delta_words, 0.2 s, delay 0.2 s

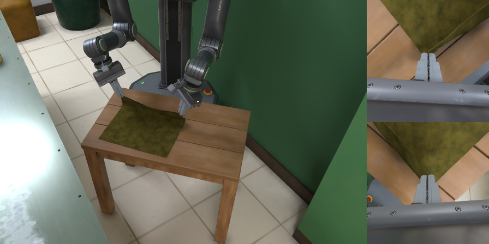R -238 860 1031, 36 92 -16, -85 25 -46, 1. L 7 864 941, -23 97 6, -49 -17 85, 2. Camera 1443, 1 70 71, 100 -1 0

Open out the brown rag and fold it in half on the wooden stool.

R left 23 down 2 near 72 tipaway 3 cw 1 tipleft 7 close 1 L left 26 down 2 near 71 tipnear 2 cw 3 tipright 5 close 2
